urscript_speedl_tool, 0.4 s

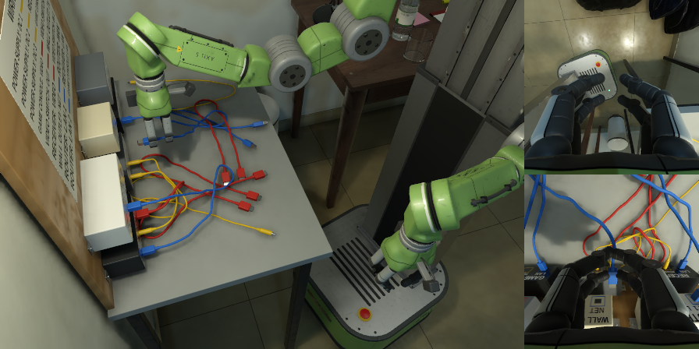R -236 695 673, -6 100 -4, 32 -2 -95, 0, tips 21 -3 145, 18 5 145, -18 13 145, -18 -10 144. L 273 791 371, 0 100 0, -98 0 -20, 20, tips 18 18 147, 18 -18 147, -18 -18 147, -18 18 147. Base. Camera 841, 0 78 63, 100 0 0

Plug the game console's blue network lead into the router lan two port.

speedl(in_tool([-0.026, 0.235, -0.052, -0.01, -0.01, -0.07]), a=5) # right
rq_move(255) # right
set_thumb([0.000, 0.000, 0.000]) # right
set_index([0.000, 0.000, 0.000]) # right
set_middle([0.000, 0.000, 0.000]) # right
set_ring([0.000, 0.000, 0.000]) # right
speedl(in_tool([0.001, 0.000, 0.000, 0.00, 0.00, 0.00]), a=5) # left
rq_move(215) # left
set_thumb([0.000, 0.000, 0.000]) # left
set_index([0.000, 0.000, 0.000]) # left
set_middle([0.000, 0.000, 0.000]) # left
set_ring([0.000, 0.000, 0.000]) # left
set_base([0.000, 0.000, 0.000])
